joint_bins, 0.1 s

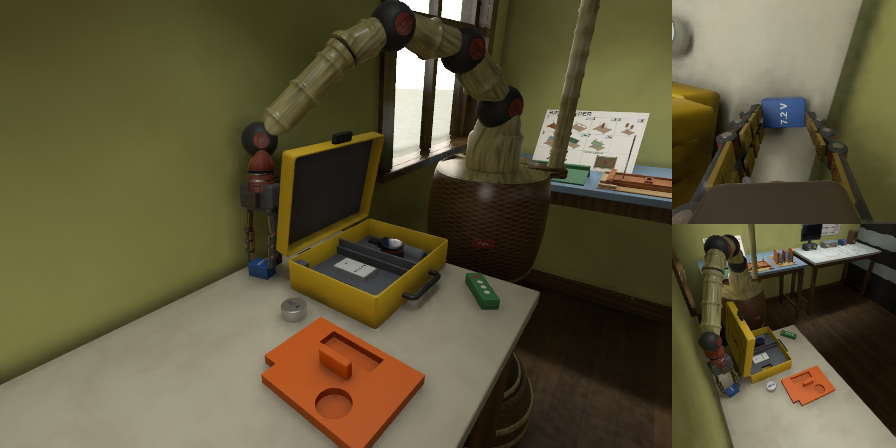R joints 46 47 20 64 10 44 -49, 588 -518 48, 16 2 -99, -7 -100 -3, 55. Torso joints 266. Base. Camera 1261 -68 454, -86 -33 -38, -35 94 -2

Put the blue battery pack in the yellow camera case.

126 131 123 122 126 135 134 89 128 128 128 128
